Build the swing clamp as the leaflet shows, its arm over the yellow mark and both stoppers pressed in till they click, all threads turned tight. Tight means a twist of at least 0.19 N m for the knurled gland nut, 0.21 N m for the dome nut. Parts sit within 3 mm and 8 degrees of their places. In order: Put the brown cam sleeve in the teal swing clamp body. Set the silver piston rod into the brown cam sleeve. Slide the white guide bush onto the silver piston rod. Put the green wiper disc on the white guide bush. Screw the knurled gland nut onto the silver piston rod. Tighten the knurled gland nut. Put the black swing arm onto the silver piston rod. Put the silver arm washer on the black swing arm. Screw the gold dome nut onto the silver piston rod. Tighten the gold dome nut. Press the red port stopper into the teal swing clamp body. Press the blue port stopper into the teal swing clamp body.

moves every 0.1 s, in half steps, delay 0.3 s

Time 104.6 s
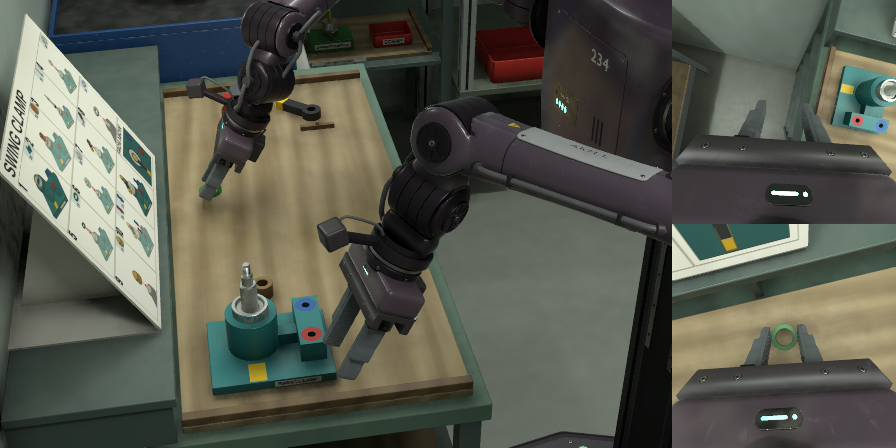C536 R445740605451587498496500600034e520657664 L499709471455588486471500596046e588642436

R527460403500476498500
R529460403500476498500
R529462401500476500500
R529462401500474500500e469474440
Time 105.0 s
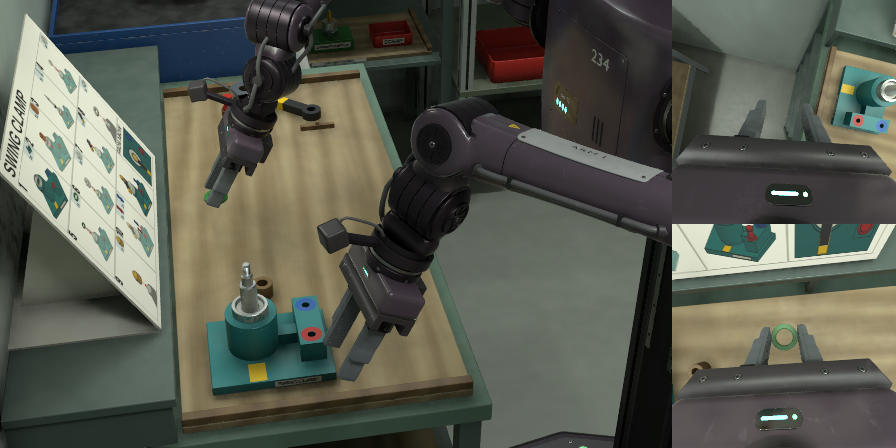C536 R451731583454588491480500598034e512653654 L499709471455588486471500596046e588642436

R527460401498474500500e473472439
R527460403498476500500
R529462403498476500500
R529460403498476500500
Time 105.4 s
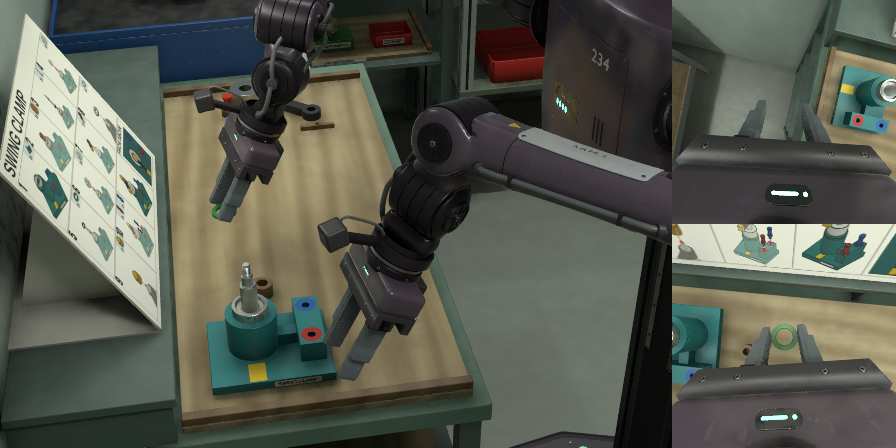C536 R457723561456588483462499592034e506647642 L499709471455588486471500596046e588642436

R527460403498478502500
R527462405498480502500
R526466414498482502500e493482432
R522476426498486502500e498482440
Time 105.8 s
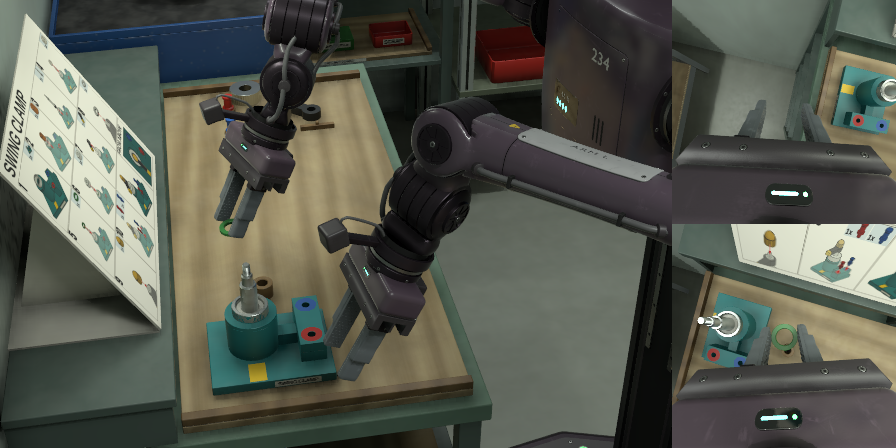C536 R462716542460588475448500585034e502644632 L499709471455588486471500596046e588642436

R515494449498490502500
R508508473498494500500
R505508491
R502502500500498500500
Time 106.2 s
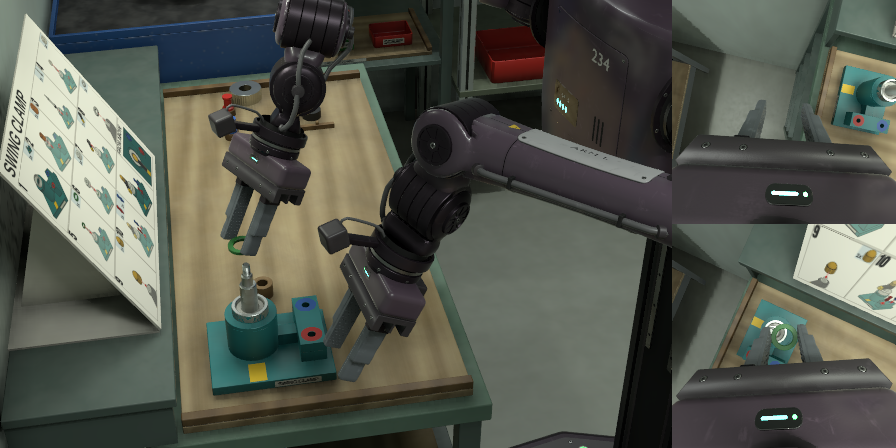C536 R467709521462587469436500577034e501640615 L499709470455588486471500596046e588642436

hold
hold
hold
hold
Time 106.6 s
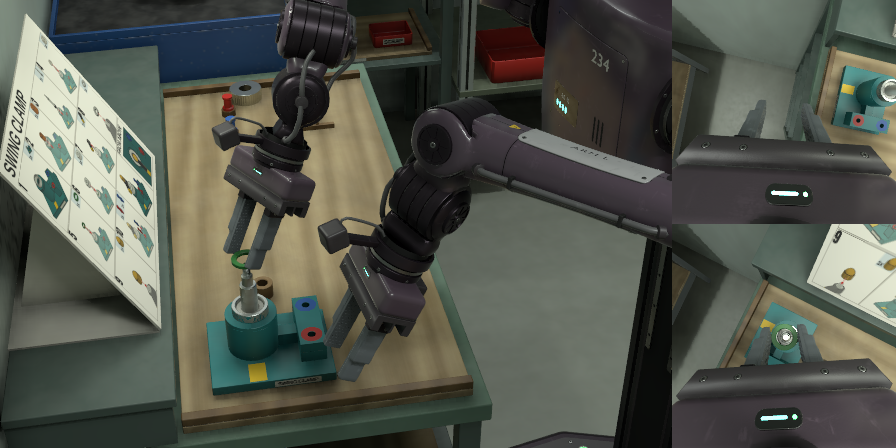C536 R468710519463587468434500575034e500641614 L499709471455588486471500596046e588642436

R501500506
hold
hold
hold
R502502502
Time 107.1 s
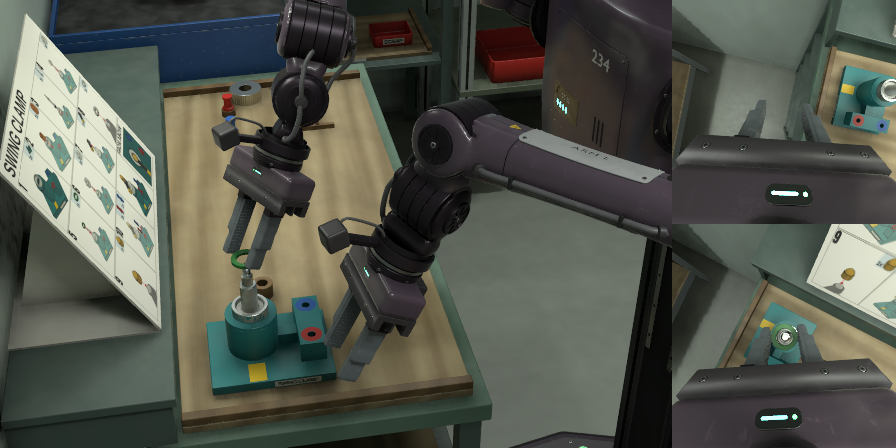C536 R468710519463587468434500575034e500641615 L499709470455588486471500596046e588642436

R502510502
R502524502
R502536502
R503536504
R502528502498500502500
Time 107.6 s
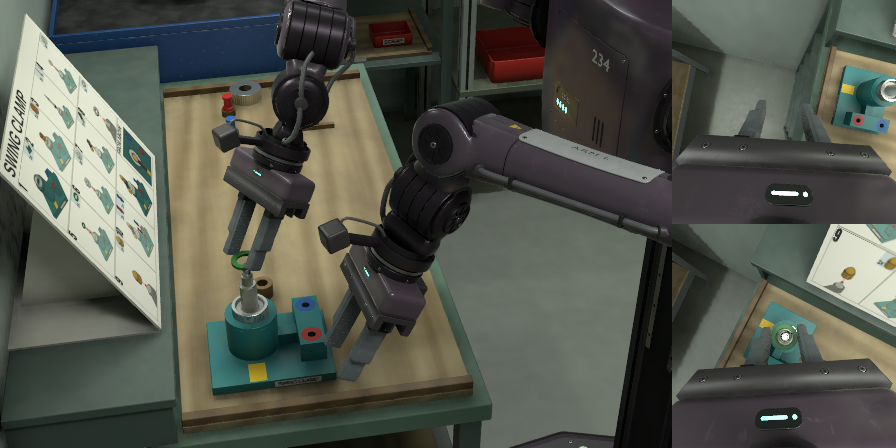C536 R468711519463587468434500575034e500641614 L499709470455588486471500596046e588642436

R502520502
R503518504
R503526504
R502534502500500500522
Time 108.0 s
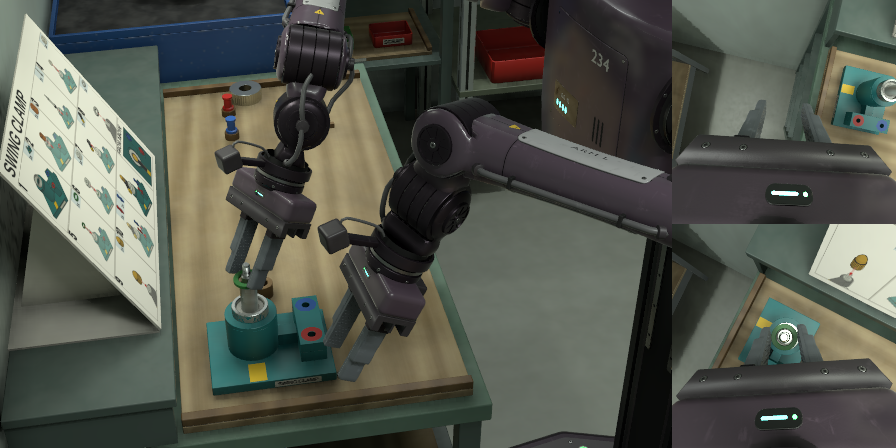C536 R468720519463587468434500575034e499645614 L499709470455588486471500596046e588642436

R502530502
R502522502
R500512502
hold
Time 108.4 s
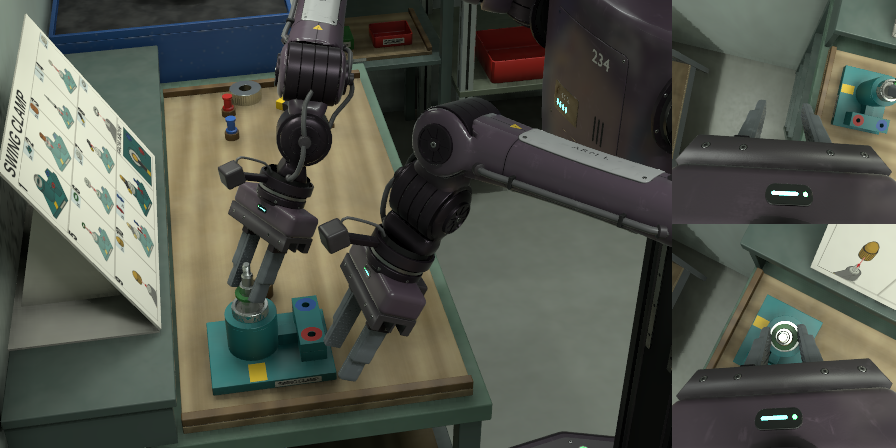C536 R468725519462587468434500575034e499648614 L499709470455588486471500596046e588642436

hold
hold
R515494520500504498500
R526492541497508496523
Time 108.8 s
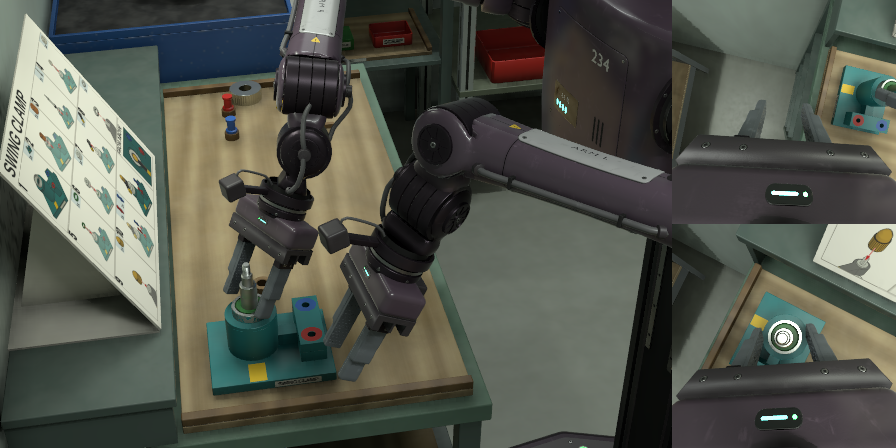C536 R468728519463587468434500575056e498650614 L499709470455588486471500596046e588642436

R526492569497512492500
R519496594496518488500e513498581
R507498610494524487500
R500502613494530485500
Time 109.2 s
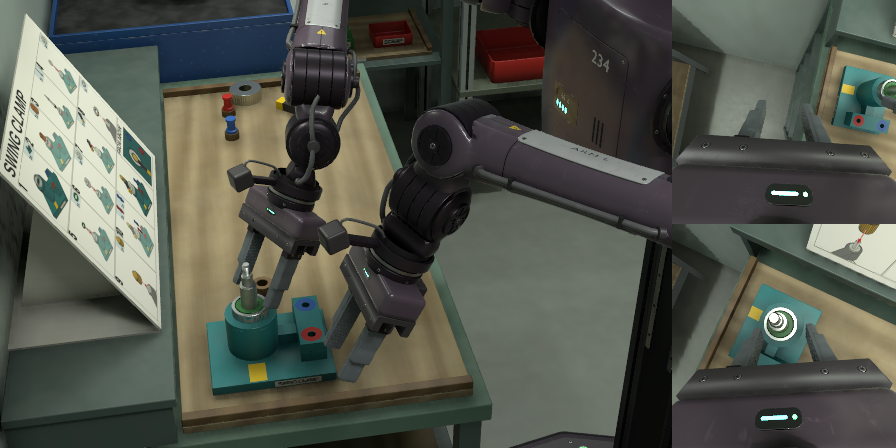C536 R472727527464588469438503579056e499650622 L499709470455588486471500596046e589642436

R494506612496532482500
R487506611496532482500
R487506609496532482500
R489506607496532482500e543506565
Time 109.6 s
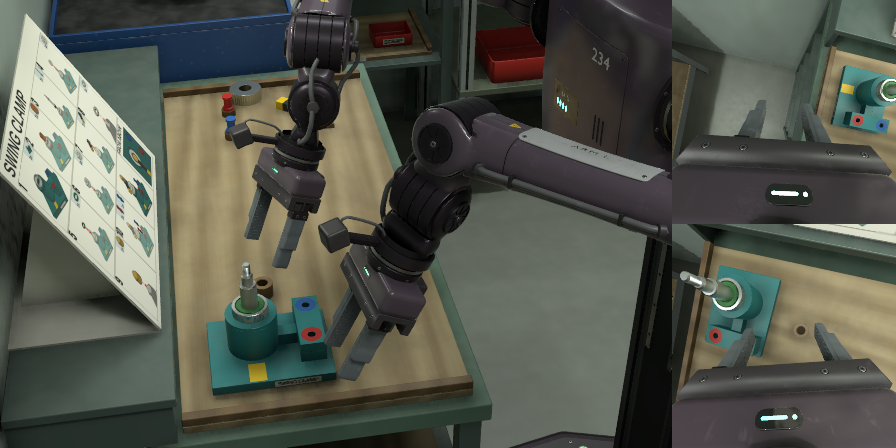C536 R472728552467590472458512590079e505651643 L499709471455588486471500596046e588642436

R488504603498532484500
R490504598498534484500
R489504596498534484500
R489506596498534486500
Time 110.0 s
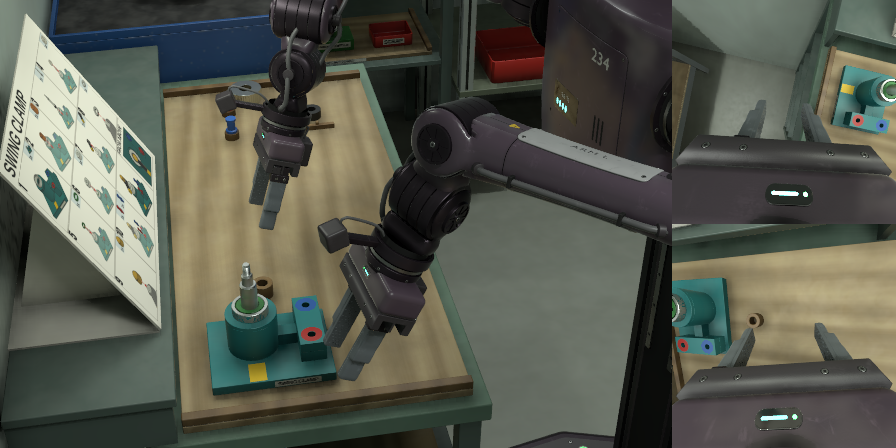C536 R469729575473593476483520597079e516654659 L499709471455588486471500596046e588642436

R489504594498534486500
R491504592500534486500
R491504592500536486500
R491504592500536488500
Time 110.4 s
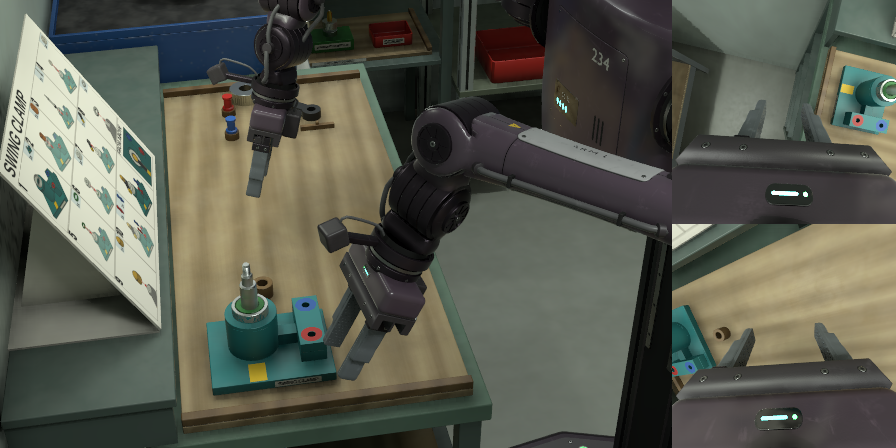C536 R466731594477595480508522597079e523656667 L499709471455588486471500596046e588642436

R491504592500534488500
R491504592502536488500
R491504592503536490500
R489504594503534490500
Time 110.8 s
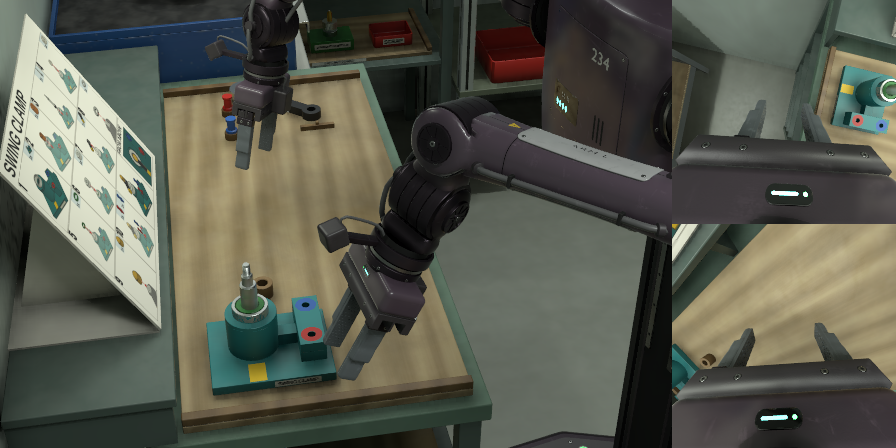C536 R463732617484598485539520590079e532659674 L499709471455588486471500596046e588642436

R489502596503536490500
R490502598503536490500
R490504602503536492500
R488504605505536491500e489488493 Le498500500
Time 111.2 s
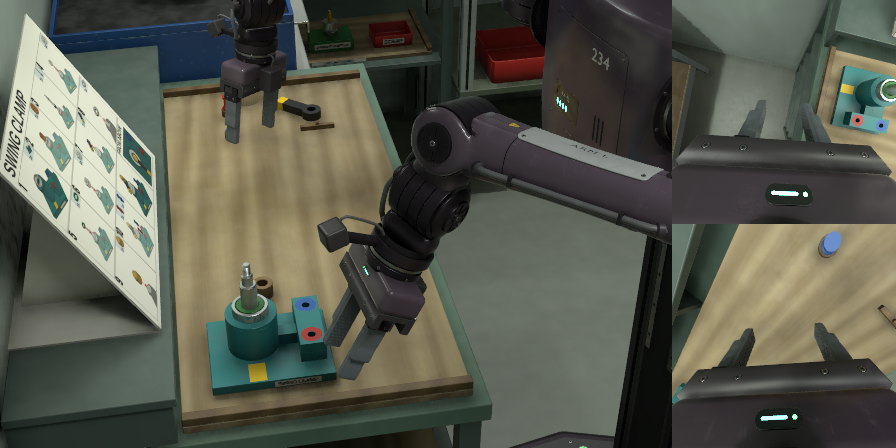C536 R460733639489599490564515576079e535660676 L499709471455588486471500596046e588642436

R489504607505534491500e482480484
R487500607505532493500e473480482
R489504609505530493500
R489504607505528493500
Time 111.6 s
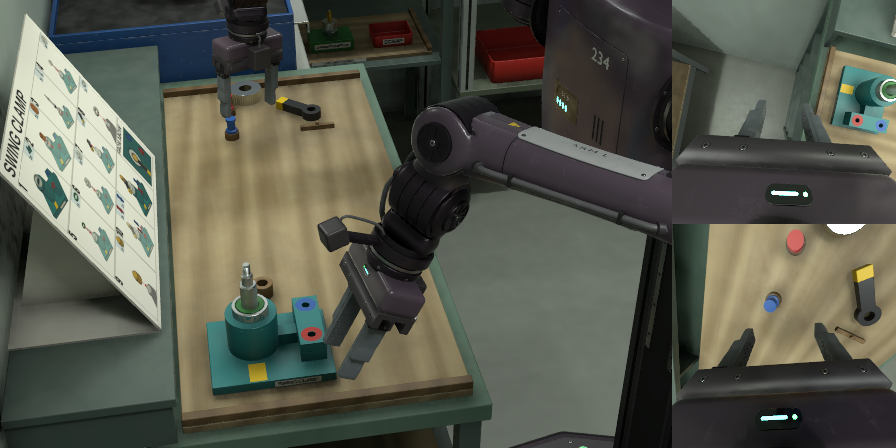C536 R457734662494600494582508556079e534658675 L499709471455588486471500596046e588642436

R490506598505526495500
R489510582506522497500
R495516553506514497500
R498520529504506499500
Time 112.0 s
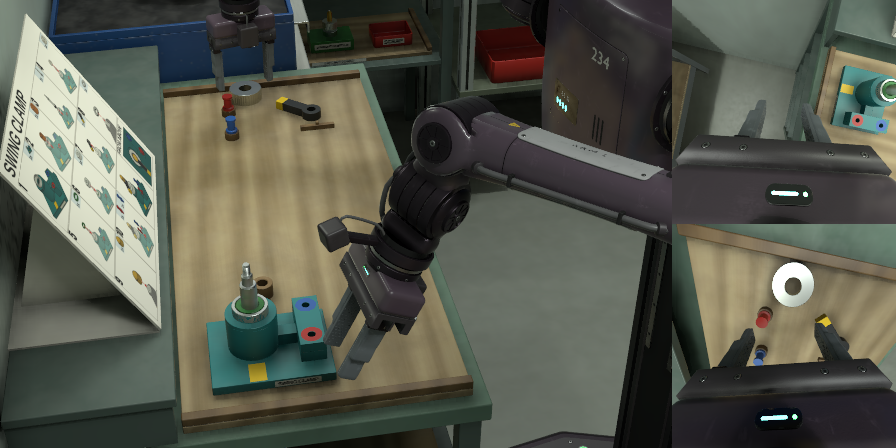C536 R454736686499600498593502536079e526656669 L499709471455588486471500596046e588642436

R502512512502502500500
hold
R504498497
hold
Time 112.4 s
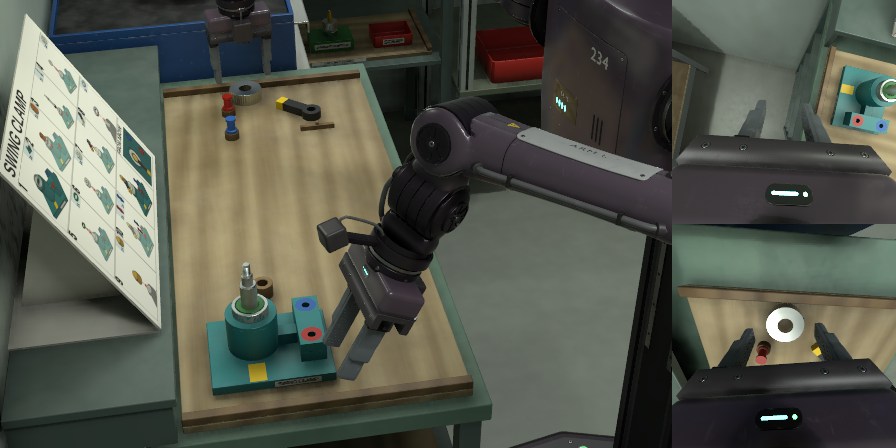C536 R453740694500600500595500530079e519658664 L499709471455588486471500596046e589642436

hold
hold
R505498495
R507496493
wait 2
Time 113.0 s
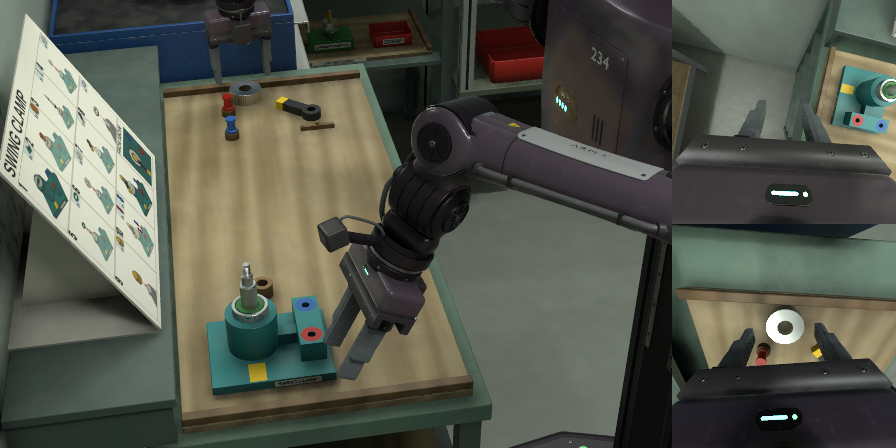C536 R453740694500600500595499530079e520658664 L499709471455588486471500596046e589642436

R504498497
hold
R504500497
R506512497
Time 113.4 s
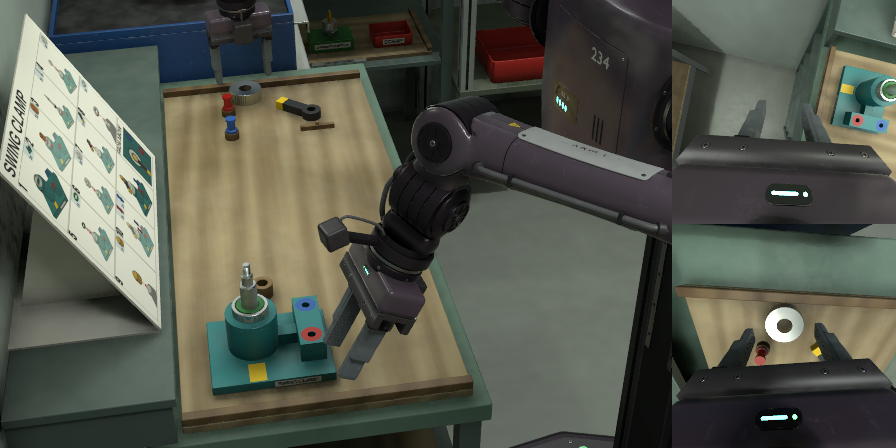C536 R453740694500600500595500530079e520657664 L499709471455588486471500596046e589642436

R506526497
R506532499
R504530499500500502474
R504522497
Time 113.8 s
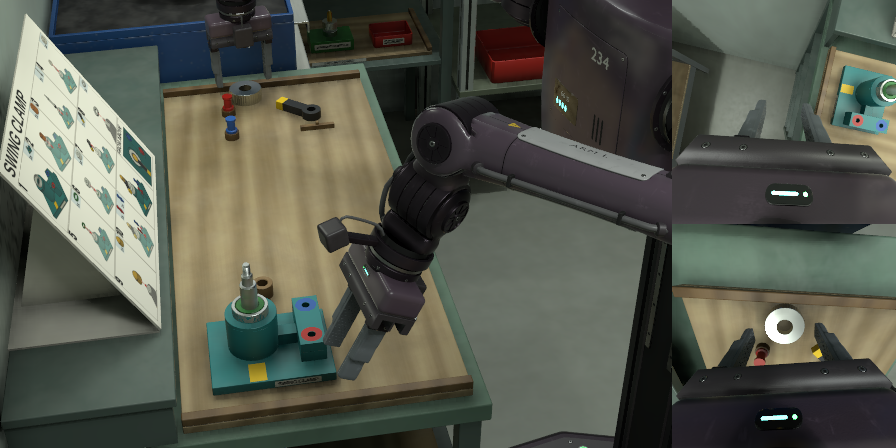C536 R454743693501600500595499530079e520659664 L499709471455588486471500596046e588642436

R506514497
R504506497
hold
hold
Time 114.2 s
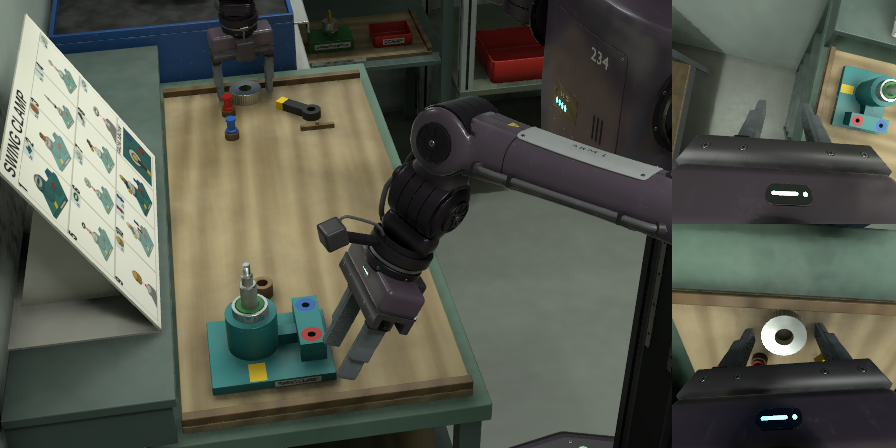C536 R454749693500600501595500530079e520661665 L499709471455588486471500596046e588642436

hold
hold
R504496497500500500494
hold
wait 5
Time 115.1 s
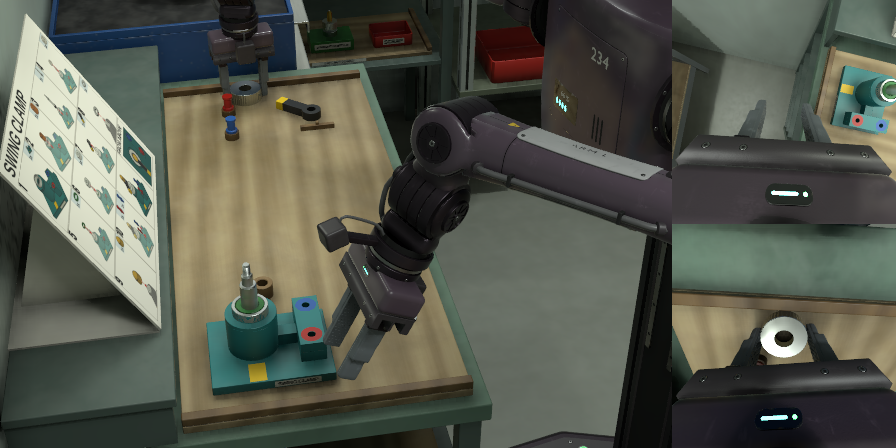C536 R454749693500600500595500530058e520661665 L499709471455588486471500596046e588642436

R504486497
R504472497
R505452489500492500500
R507434477500482500500
R508432458500476502500
R510442442499472504500e531472522
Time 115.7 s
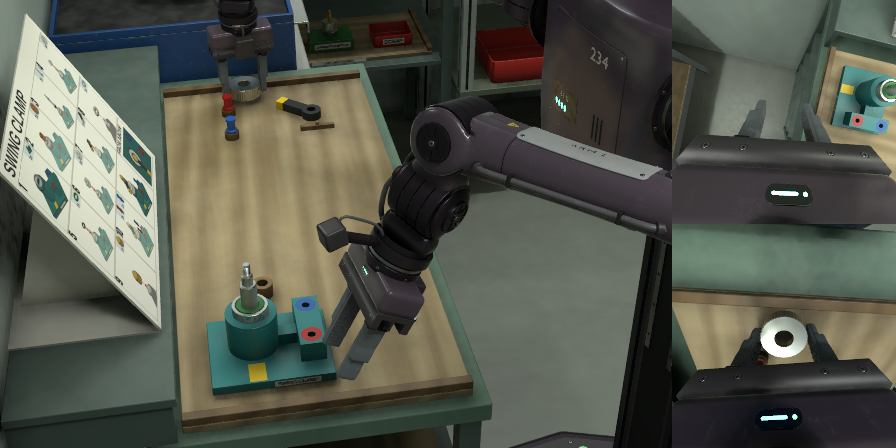C536 R454746693500600500595500531058e521660665 L498709471455588486471500596046e589642436

R509450432499464510500e540480529
R507456418503450520500e558504538
R505462408506436525500
R504468398508430531500
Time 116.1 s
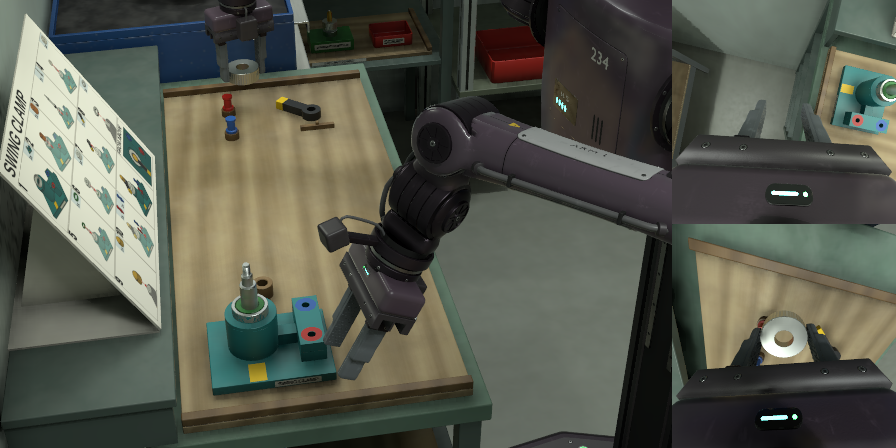C536 R454731681496600500585504553058e530654672 L499709471455588486471500596046e589642436

R501470395513430533500
R503472395516434530500
R505476392518436526500
R507480392521436521500
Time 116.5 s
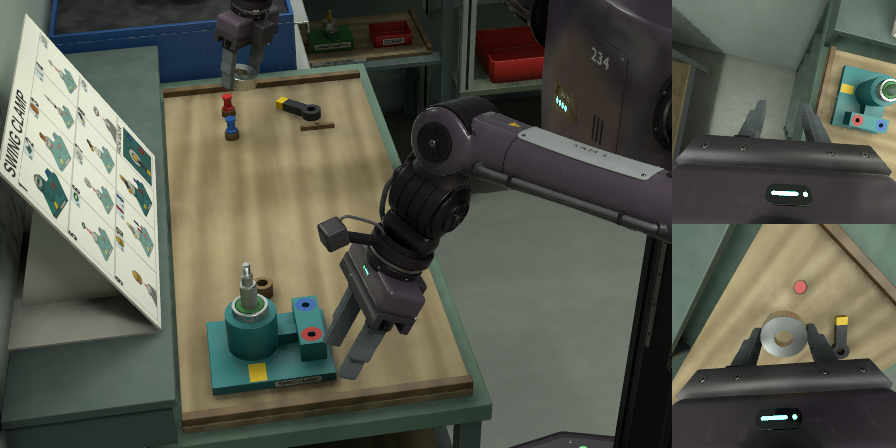C536 R455725660473596500546513588058e543663680 L499709471455588486471500596046e588642436

R509482394524436515500
R509482394528436510500
R511484393529436506500
R511482393529436502500
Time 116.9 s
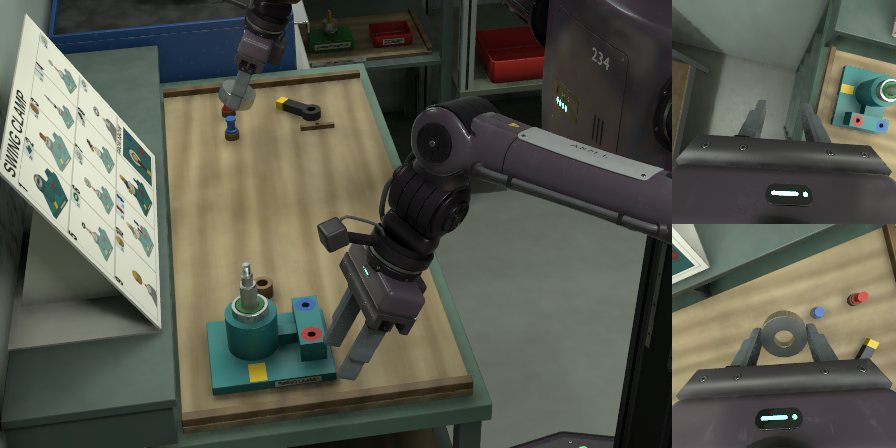C536 R456721640459591499503503600058e545665681 L499709471455588486471500596046e588642436

R513482393528436500500
R514482395531436502500
R514482395531436502500e435438436
R514484395528436498500e437434424
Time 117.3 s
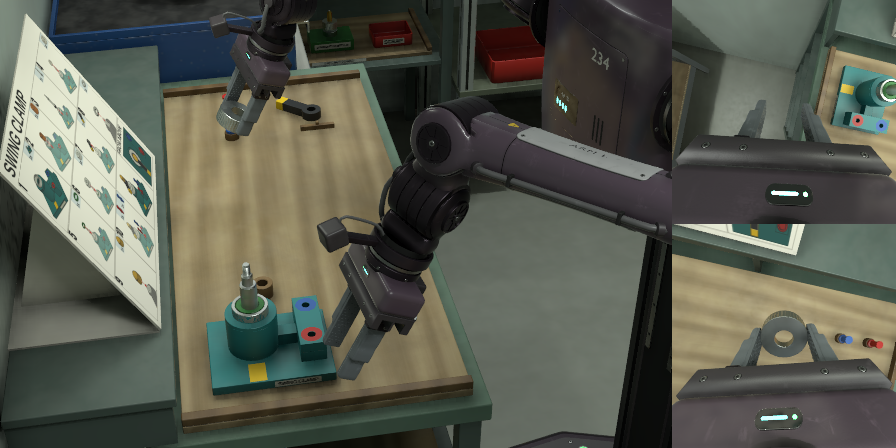C536 R458718613457590498450478584058e532653673 L499709471455588486471500596046e588642436

R514482395528436496500e439438414
R514484395527438492500e442446405
R516484395524438486500e449454398
R517484395522440481500e457462393
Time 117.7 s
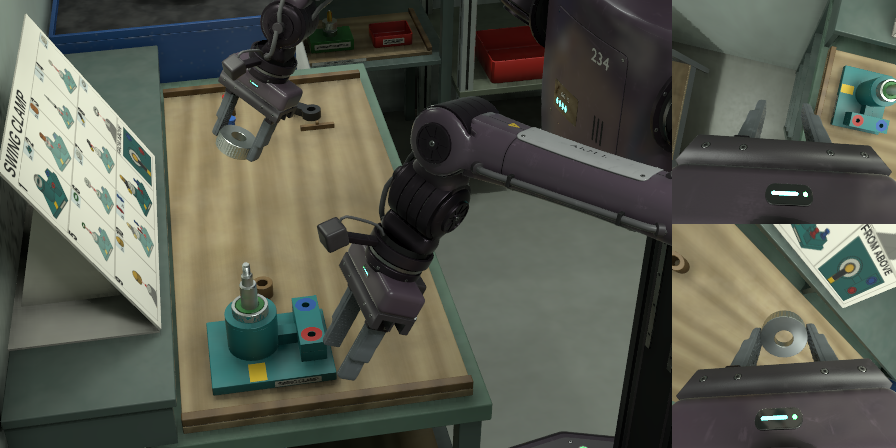C536 R460715590459591498418464543058e518639657 L499709471455588486471500596046e588642436

R517484395519440477500e466462386
R520484396517440475500e479458380
R520484396513442474500e487468379
R518482397509446477500e491482380
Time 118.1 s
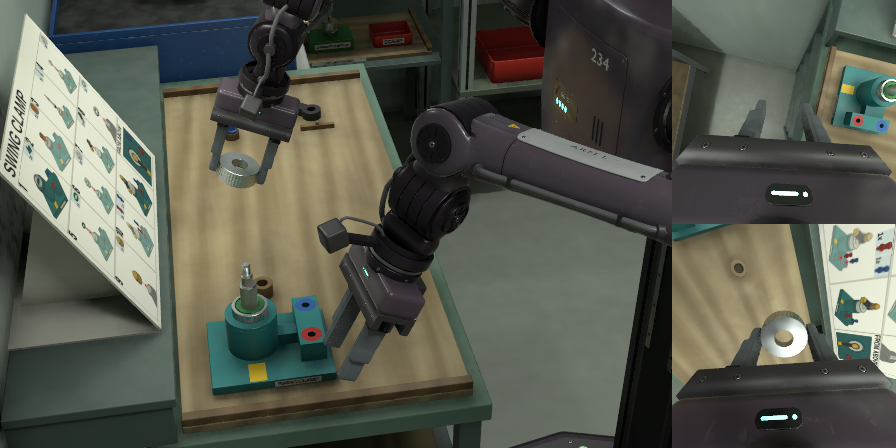C536 R463713569471596498404471501058e510632641 L499709471455588486471500596046e588642436

R516484397507448477500
R516486399503452481500
R514486401502456486500
R512488413501462492500
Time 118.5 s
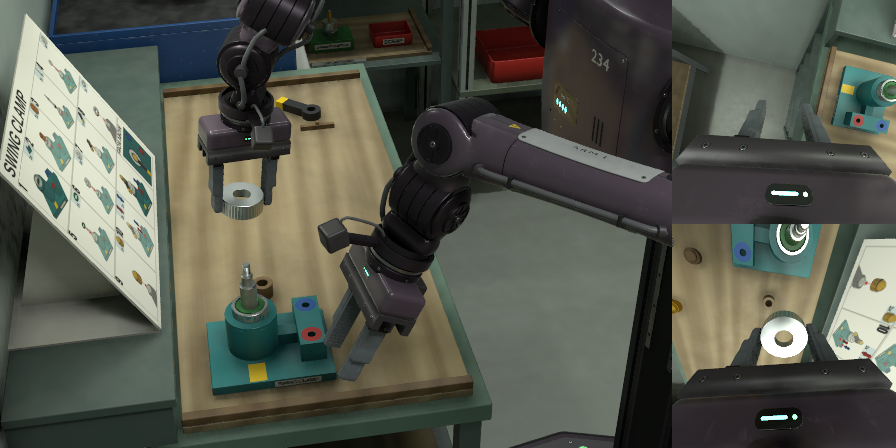C536 R467709543493600500412494453058e507624608 L499709470455588486471500596046e588642436

R510496430500468498500
R508508454498478500500
R503514479498488500500
R501508496
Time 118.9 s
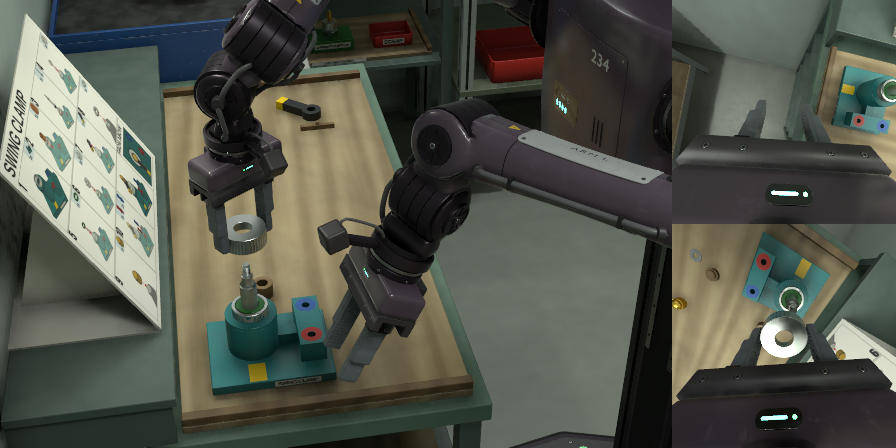C536 R469708524501600500428501431058e510625590 L499709470455588486471500596046e588642436

hold
hold
hold
hold
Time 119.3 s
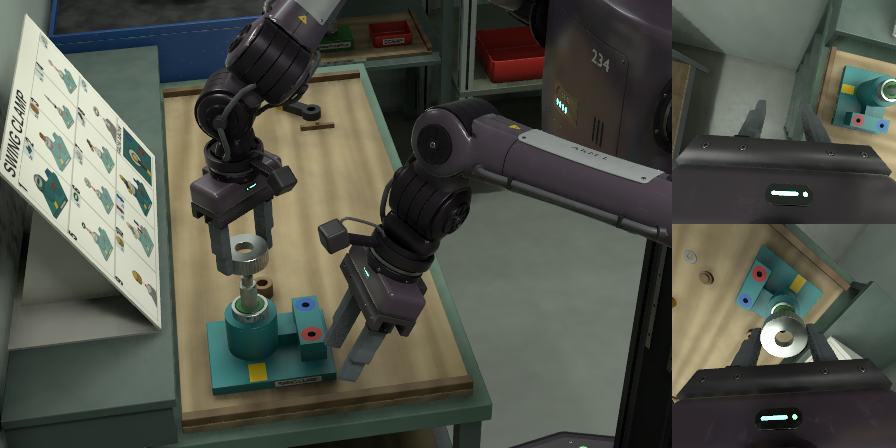C536 R469710519501600500434500425058e511627583 L499709471455588486471500596046e588642436

hold
R501498506
R499500510
hold
hold
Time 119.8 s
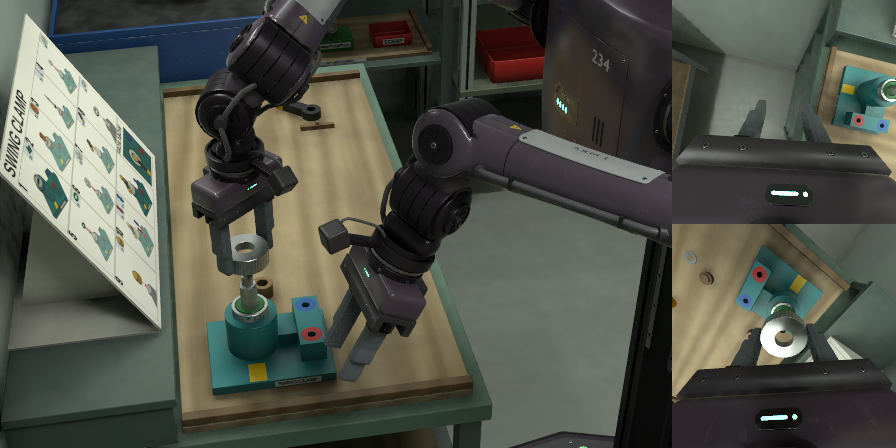C536 R469710519501600500434500425058e511627583 L499709470455588486471500596046e589642436

hold
R505500503
R505508505
R503524506
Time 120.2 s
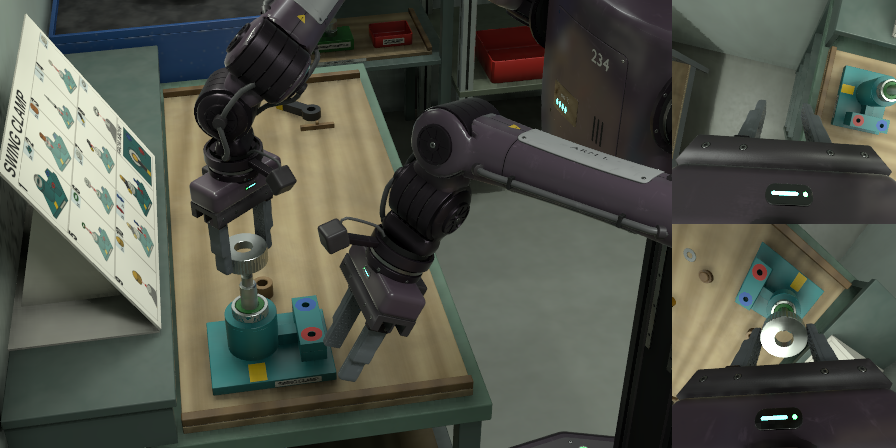C536 R469710520501600500434500425058e511627584 L499709470455588486471500596046e588642436

R503540504
R501546504
R503542504
R503532504
